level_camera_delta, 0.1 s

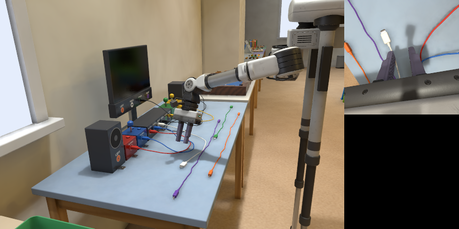R 18 415 1006, -27 91 -32, -78 -1 63, 28. Base. Camera 500, -2 29 96, 100 6 0

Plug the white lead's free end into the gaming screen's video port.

R507515468499485499500 B500500500
